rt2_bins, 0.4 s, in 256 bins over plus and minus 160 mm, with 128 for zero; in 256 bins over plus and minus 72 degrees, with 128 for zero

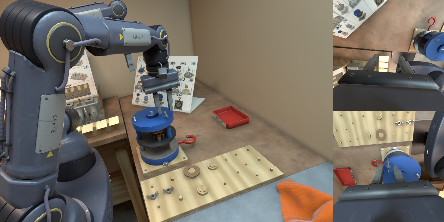R 424 39 225, 0 0 -100, -100 -1 0, 30. L 370 346 314, 0 0 -100, 1 -100 0, 62. Base. Camera 300 -563 525, 19 87 -45, 95 -28 -16

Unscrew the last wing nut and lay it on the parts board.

0 128 129 112 128 128 127 255 128 128 128 128 128 128 112 128 128 128
